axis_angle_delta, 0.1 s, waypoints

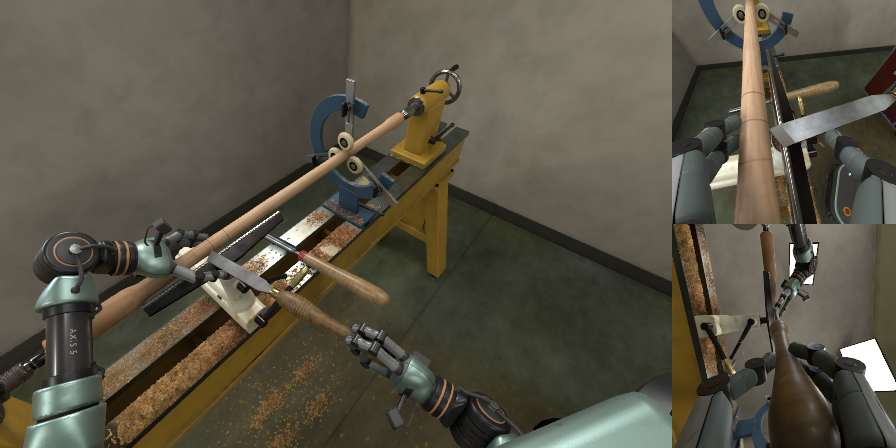R 347 -124 1116, 75 65 14, -9 -11 99, 12, tips 0 -15 143, 12 13 145, -12 15 146. L 599 113 1134, 30 -73 -62, -94 -35 -4, 90, tips 0 54 145, 12 -53 147, -12 -53 146. Base. Head -17 46. Camera 128 -24 1659, 66 -20 -72, -29 -96 0

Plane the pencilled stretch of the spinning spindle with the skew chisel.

right position: 0.2 -0.1 0.0; rotation: -0.42 0.67 -0.61 0.1; gripper: 0.0; thumb: 0.0 2.1 -1.0; index: 0.0 -1.4 -0.6; middle: 0.0 -2.0 -0.9
left position: -0.1 -0.2 -0.2; rotation: 0.50 0.86 -0.09 0.7; gripper: 8.7; thumb: 0.0 0.1 0.1; index: 0.0 0.6 0.0; middle: 0.0 0.1 0.0
base: 0.0 0.0 -0.1
head: -0.5 -0.3
